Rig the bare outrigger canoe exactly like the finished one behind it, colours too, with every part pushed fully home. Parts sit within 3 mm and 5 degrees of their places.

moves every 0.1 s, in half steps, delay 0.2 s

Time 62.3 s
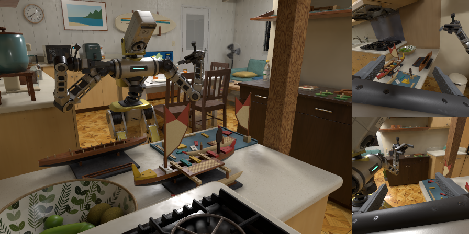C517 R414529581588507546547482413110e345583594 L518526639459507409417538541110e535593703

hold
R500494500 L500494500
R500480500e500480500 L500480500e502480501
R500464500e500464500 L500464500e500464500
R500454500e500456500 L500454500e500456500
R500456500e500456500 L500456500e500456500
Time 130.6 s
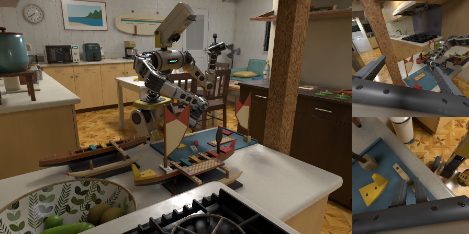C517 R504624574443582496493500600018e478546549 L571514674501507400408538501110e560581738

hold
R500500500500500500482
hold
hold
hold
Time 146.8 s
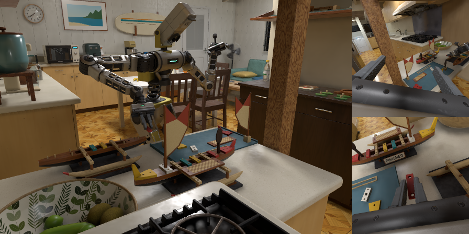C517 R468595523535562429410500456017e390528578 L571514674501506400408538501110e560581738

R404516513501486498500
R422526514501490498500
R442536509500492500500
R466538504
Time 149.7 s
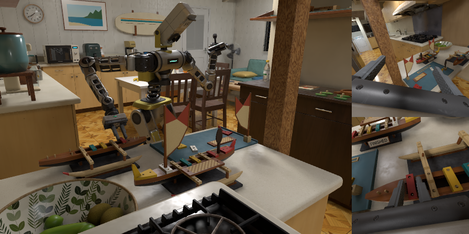C517 R440609526545560434417500444027e379532608 L571514674501507400408538501110e560581738

hold
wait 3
R500502500
hold
hold
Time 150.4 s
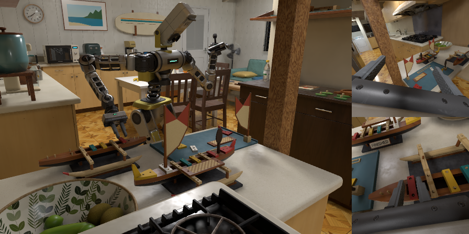C517 R439607527544561434417500444027e379529608 L571514674501507400408538501110e560581738

hold
R498502499500500500473
hold
R500504500
R500508500
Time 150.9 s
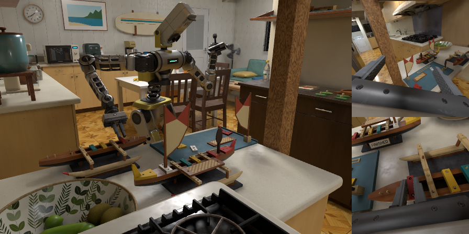C517 R439607527544561434417500444000e379530608 L571514674501507400408538501110e560581738

R499518502
R498526504502500501500
R497530505505500503500
R493538508507500504500
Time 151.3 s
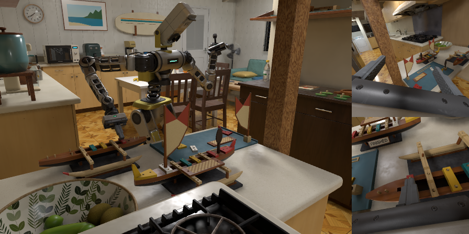C517 R439609527545560434417500444000e379532608 L571514674501506400408538501110e560581738

R494538506
R494534506
R498512499506500501500
R500488496504500500500
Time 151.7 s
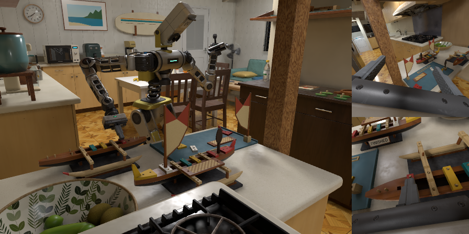C517 R439609527545559433417499444000e379534609 L572514675501506400408538501110e560581738

R504484493503500499500
hold
hold
hold
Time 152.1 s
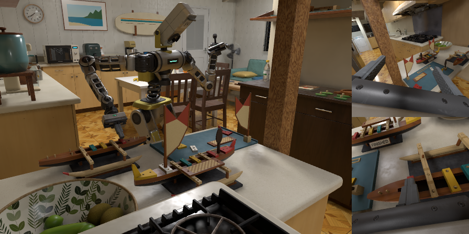C517 R439607527545560434417500444000e379531608 L571514674501507400408538501110e560581738

R495486504500500500538
R493470508
R495454509
R500444504
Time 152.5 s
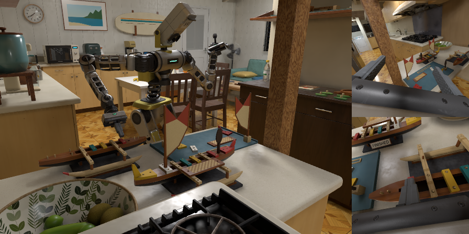C517 R439605527545560434417500444012e379529608 L571514674501507400408538501110e560581738

R516446495500502500500
R537454486500506500500
R562464479498508499500e513484448
R580474475498508499500e516502429
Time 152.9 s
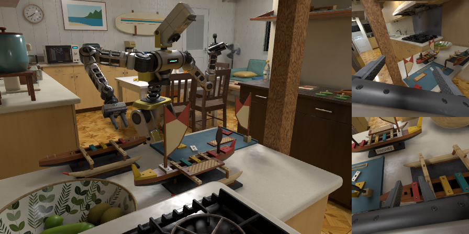C517 R441594527544560434417500445038e380518609 L571514674501506400408538501110e560581738

R593484476498510499500e521518411
R601490478500512500500e530532400
R606492485498512499500e540538394
R606494494498510499500e557540392
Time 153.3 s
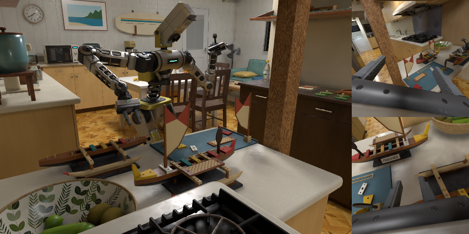C517 R459589522540560430413500451038e383517594 L571514674501507400408538501110e560581738

R605498500498510499500e570542393
R605500508498512499500
R604502518499512502500
R601502528499512502500
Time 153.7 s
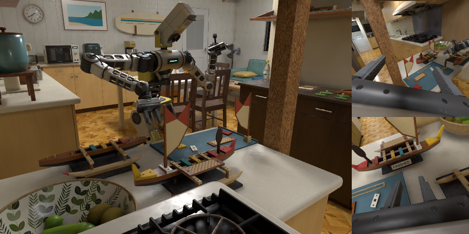C517 R482588521535559427409501458038e395526571 L571514674501507400408538501110e560581738

R599506536498512499500
R596512541498512499500
R590520547498512499500
R584528551500514500500
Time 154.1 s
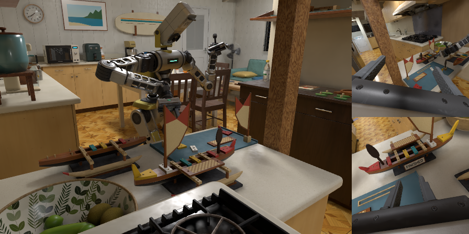C517 R504589528528558424406500466038e420533551 L571514674501507400408538501110e560581738

R569544545500512500500
R553558536497510501500e605538500
R532570524497508501500
R517574514500508500500
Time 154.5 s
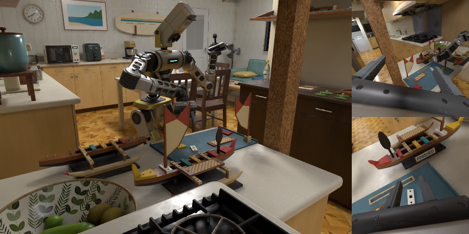C517 R520597537520558421403500475038e449541544 L571514674501507400408538501110e560581738

R506568506
R504552502
R500536500
R500524500
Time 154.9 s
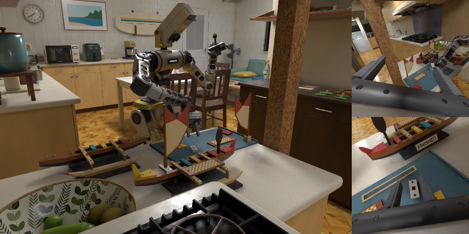C517 R524612540516557420402500480038e461549546 L571514674501507400408538501110e560581738

R498514499
hold
hold
hold
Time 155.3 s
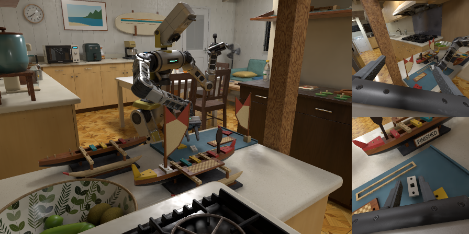C517 R524616540516557420402500480038e462552547 L571514674501507400408538501110e560581738

hold
hold
R503498499
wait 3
R500514496
R502528492
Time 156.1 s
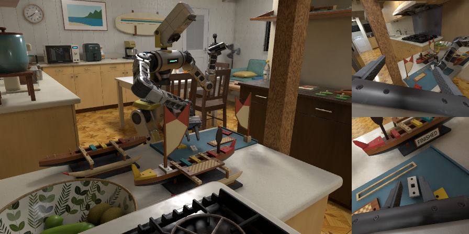C517 R524616540516557420402500480038e462552547 L571514674501507400408538501110e560581738

R501534489
R501534489
R500530491
R502522492
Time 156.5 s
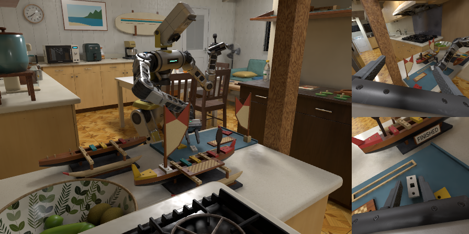C517 R524621538516557420402500480038e463554547 L571514674501507400408538501110e560581738

R502514496
R501508498
hold
hold
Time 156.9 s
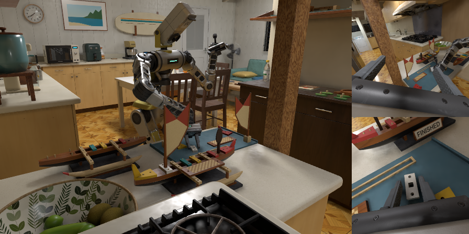C517 R525626537516557420402500480038e464556548 L571514674501507400408538501110e560581738

hold
R500500500501502498462
hold
R500500500500500500500
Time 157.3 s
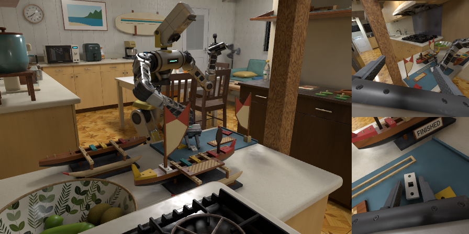C517 R525626536516558420402500480037e464556548 L571514674501507400408538501110e560581738

hold
R500492500
R500476500
R498454499e492472489
R495434497
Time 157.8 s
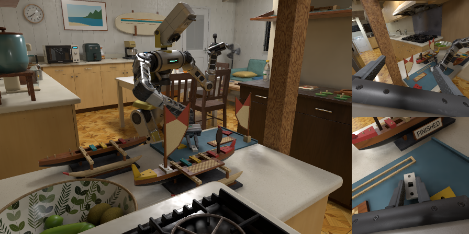C517 R525625537516558420402500480025e464556548 L571514674501507400408538501110e560581738

R488418493500498500500
R474408488500496500500
R458410481498494499500
R439420474498494499500
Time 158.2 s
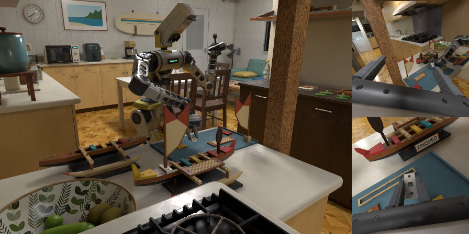C517 R523610536518558420402501479025e459548545 L571514674501506400408538501110e560581738

R423436469499494502500
R412454465499494502500
R406468464500492500500
R402478462500492500500
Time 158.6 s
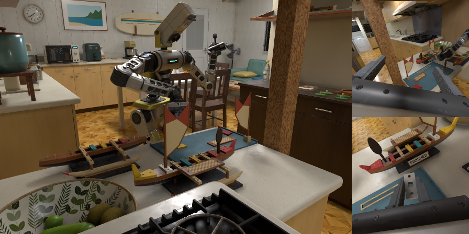C517 R508594530521557421403500474025e439538545 L571514674501506400408538501110e560581738

R399482463500492500500
R398488465500492500500
R397490467500492500500e394468597
R397492467500492500500e407470604
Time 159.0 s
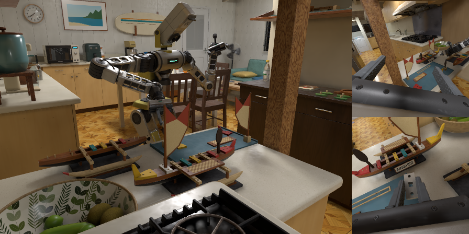C517 R487589522526558423405500468025e410530556 L571514674501506400408538501110e560581738

R397494467500492500500
R396496468500490500500
R396498470500490500500
R396500473500490500500
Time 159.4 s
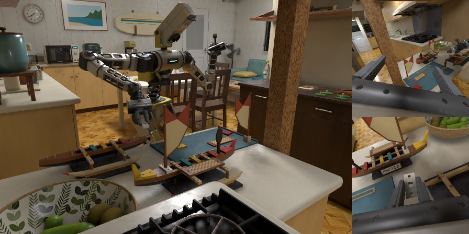C517 R465587515531558424407500462025e390523578 L571514674501506400408538501110e560581738

R397500471500492500500
R397502471500492500500
R398502474500490500500
R398504474500490500500
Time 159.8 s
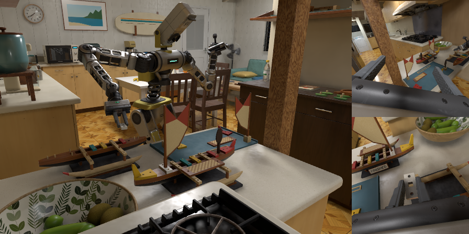C517 R442587509536557426410500456025e384516593 L571514674501506400408538501110e560581738

R398506474500492500500
R396508473500492500500
R398512474500492500500e498516495
R399518472500494500500e502522480
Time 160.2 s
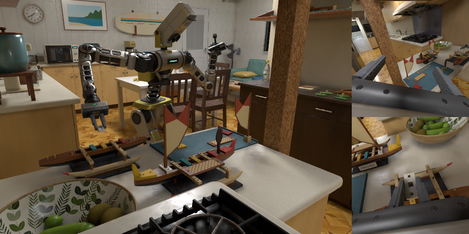C517 R420588503541557429413500450025e382516599 L571514674501507400408538501110e560581738

R408528472500494500500e502540471
R420542475500494500500
R441550479
R465554485
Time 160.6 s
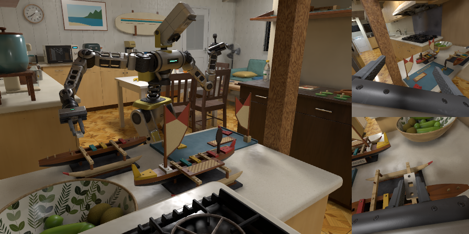C517 R399593497545557432416500445025e382522596 L571514674501506400408538501110e560581738

R485546490502500501500
R495536493
R499522497
hold
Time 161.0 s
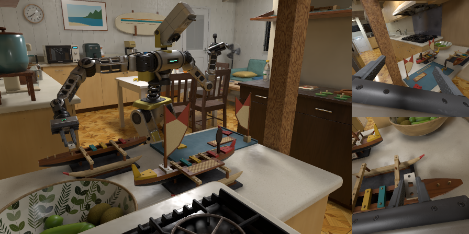C517 R392604494546557432417500444025e383533591 L571514674501507400408538501110e560581738

hold
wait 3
R497500501
R497502501
hold
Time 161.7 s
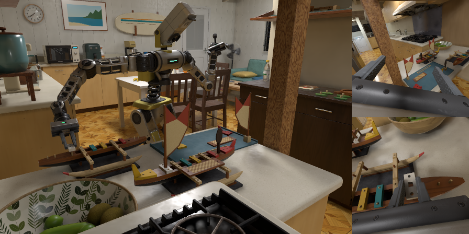C517 R392606494546558432417500444025e384535589 L571514674501507400408538501110e560581738

hold
hold
R501502498
hold
R500504500
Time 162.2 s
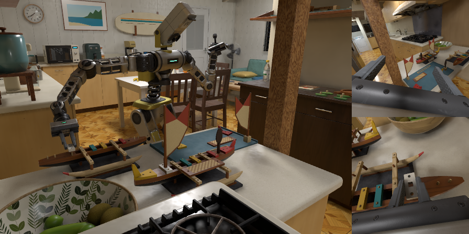C517 R392606494546558432417500444025e384535589 L571514674501507400408538501110e560581738

R500504500
R500506500
R500506500
R500508500
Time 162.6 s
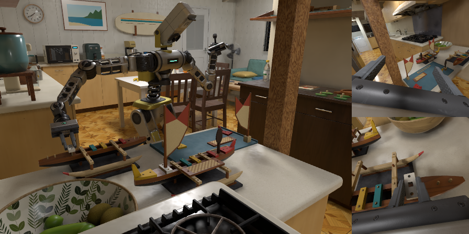C517 R392607494546558432417500444025e384536589 L571514674501507400408538501110e560581738

R500508500
R497512501
R496516503501500503500
R498516504
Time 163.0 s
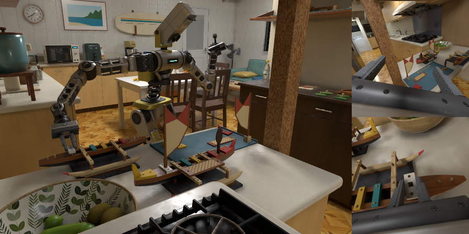C517 R392608494546557432417500444025e384537589 L571514674501506400408538501110e560581738

hold
hold
hold
R499506502502500501510
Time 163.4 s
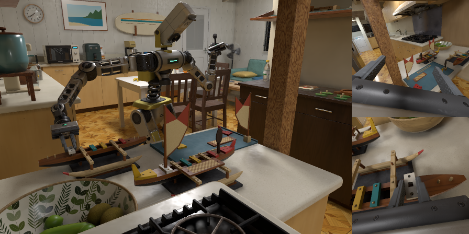C517 R392609494545558432417499444025e384538589 L572514674501506400408538501110e560581738

R500500500500500500500
R501482498
R499468502499500497500
R498476504
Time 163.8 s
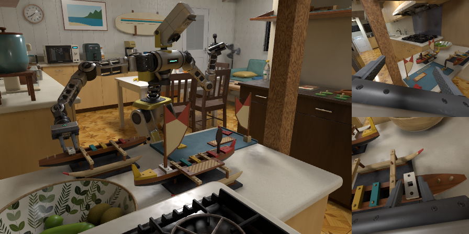C517 R392609494545558432417499444035e384537589 L571514673501507400408538501110e560581738

R500492500
hold
hold
R500502500500500500465
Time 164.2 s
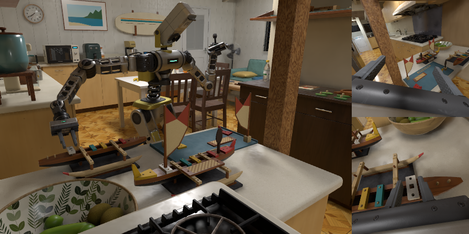C517 R392605494546557432417500444035e384534590 L571514674501507400408538501110e560581738

hold
R500504500
R500508500
R499522502502500501500
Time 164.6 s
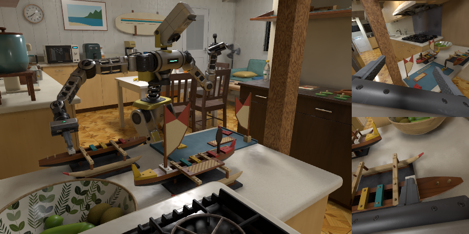C517 R392605494546557432417500444000e384535590 L571514674501507400408538501110e560581738

R498536504504500502500
R497536505505500503500
R494536506506500506500
R494538506
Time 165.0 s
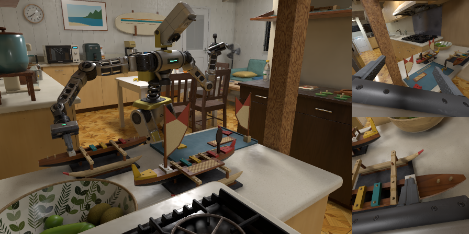C517 R392608494546557432417501444000e384537589 L571514674501506400408538501110e560581738

R494530506
R496510503505500503500
R500488500503500499500
R501482498
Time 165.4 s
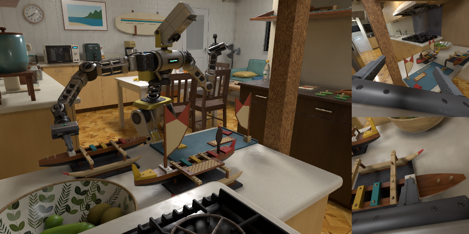C517 R392609495545557432417500444000e385538589 L572514674501506400408538501110e560581738

hold
hold
hold
R498488504500500500521
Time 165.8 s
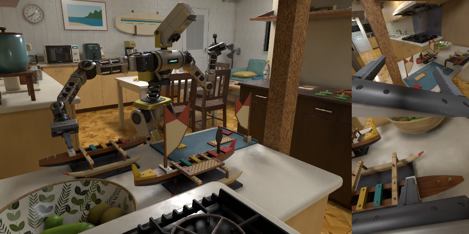C517 R392606494546557432417501445000e384536590 L571514674501506400408538501110e560581738

R493474508
R492466511
R494462511
R494464506
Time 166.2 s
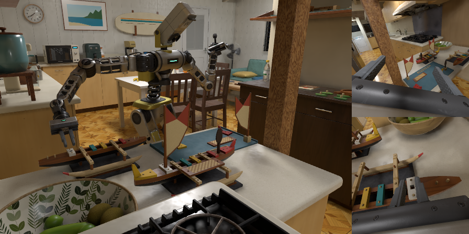C517 R391603495546558432417501445021e383534591 L571514674501507400408538501110e560581738

R498468504
R499482502
hold
hold
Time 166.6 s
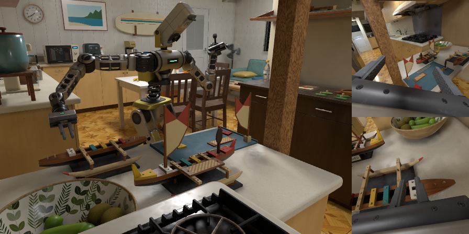C517 R390596497546558432417501444021e382528594 L571514674501507400408538501110e560581738

hold
R500500500
R501498498
R508496489498502499500
R522490473498508495500
R537482454497514489500
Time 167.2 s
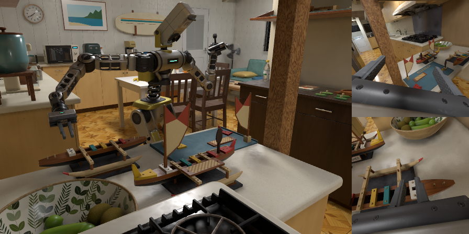C517 R390595496546557432417501445021e382527594 L571514674501507400408538501110e560581738

R552476439497520485500e512494470
R568472430499524481500e517490461
R583472427502528476500e521492454
R597472428505534471500
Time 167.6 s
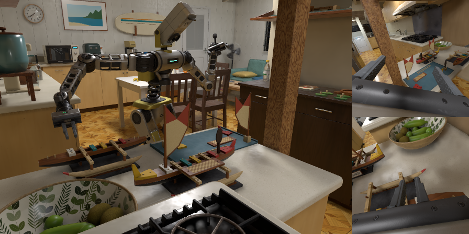C517 R399591486542552426411508455021e384527590 L571514674501507400408538501110e560581738

R605478437508536468500
R615484449512536466500
R621494466517538464500
R622504485524538465500
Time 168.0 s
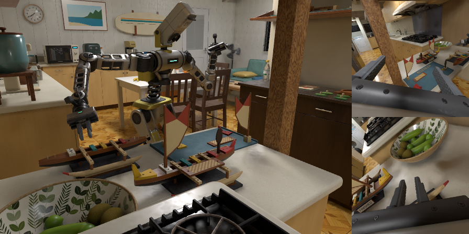C517 R421586471534547419407530479021e389525579 L571514674501507400408538501110e560581738

R619514504526536469500
R612522520529534472500
R604526534530532475500
R591528546530528482500
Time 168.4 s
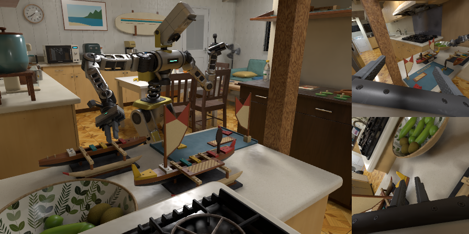C517 R447587469524555420416553511021e397525568 L571514674501507400408538501110e560581738

R578526549528522486500
R562524550525518491500
R548518542519516494500
R533512532514510496500
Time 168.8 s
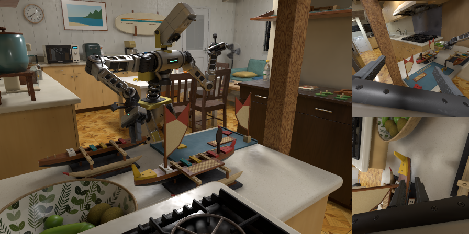C517 R466593479518568429429558539021e404528561 L571514674501507400408538501110e560581738

R517506519508504498500
R507504508
R502502501
hold
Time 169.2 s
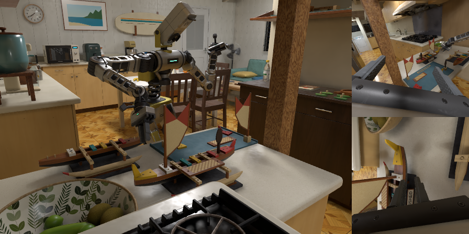C517 R472595485515574435433556548021e408529558 L571514674501507400408538501110e560581738

hold
R503496515503502504500
R509492534506506506500
R516488554510508508500
R520486568512510511500
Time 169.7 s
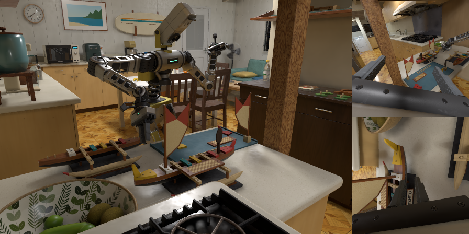C517 R472595486514575435432555549021e408529558 L571514673501507400408538501110e560581738

R521486582517514514500
R522486592523516517500
R524488598524516518500
R524490598526518519500
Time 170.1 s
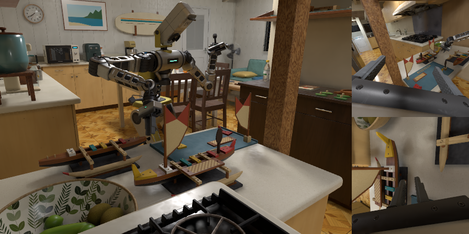C517 R476592500503581442433545559021e410529557 L571514674501507400408538501110e560581738

R526492599528518520500
R528494599529516518500
R527500601526514514500
R526504599526514512500
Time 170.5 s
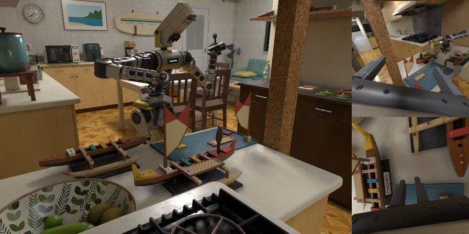C517 R482590521485590459437523574021e419531551 L571514674501507400408538501110e560581738

R522512585520510509500
R518518567514508508500
R511524542
R505524523504502502500
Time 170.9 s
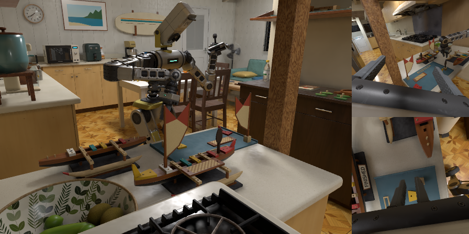C517 R487590540475594475442506581021e430534546 L571514674501507400408538501110e560581738

R501516510503500499500
hold
hold
hold
